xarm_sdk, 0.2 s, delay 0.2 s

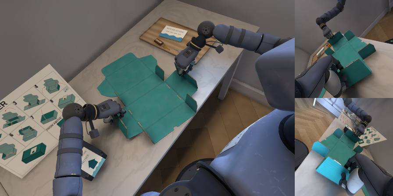R 509 -169 84, 0 10 -99, 1 99 10, 0, tips 18 35 106, 19 50 108, 6 45 63, -10 43 56, -22 42 51. L 509 205 84, 0 -10 -99, 0 99 -10, 0, tips 18 -35 106, 19 -50 109, 7 -45 62, -10 -43 56, -22 -42 50. Base. Camera 88 238 811, 50 -22 -84, -58 -81 -13
right.set_servo_cartesian([508.6, -169.4, 84.3, 174.2, 0.2, 179.6])
right.set_gripper_position(0)
right.move_thumb(17.9, 35.2, 105.6)
right.move_index(19.3, 49.9, 108.2)
right.move_middle(6.4, 44.8, 62.6)
right.move_ring(-10.1, 43.0, 55.8)
right.move_little(-22.1, 42.3, 50.6)
left.set_servo_cartesian([509.2, 205.0, 84.4, -174.2, 0.1, 179.7])
left.set_gripper_position(0)
left.move_thumb(18.2, -35.1, 105.7)
left.move_index(19.2, -49.7, 108.7)
left.move_middle(6.5, -45.2, 62.2)
left.move_ring(-10.0, -43.0, 55.6)
left.move_little(-22.0, -42.1, 50.5)
base.move(0.0, 0.0, 0.0)

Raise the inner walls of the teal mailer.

right.set_servo_cartesian([508.6, -112.7, 105.4, 187.0, 0.0, 179.9])
right.move_thumb(19.5, 45.4, 100.0)
right.move_index(22.4, 37.7, 99.2)
right.move_middle(6.4, 44.6, 62.8)
right.move_ring(-10.2, 43.2, 55.7)
right.move_little(-21.7, 42.3, 50.5)
left.set_servo_cartesian([509.5, 148.5, 105.7, -187.0, -0.1, 179.5])
left.move_thumb(18.3, -44.5, 100.9)
left.move_index(22.4, -36.6, 98.7)
left.move_middle(6.5, -44.9, 62.3)
left.move_ring(-10.1, -43.3, 55.6)
left.move_little(-21.6, -42.1, 50.4)
base.move(-0.1, 0.0, 0.0)
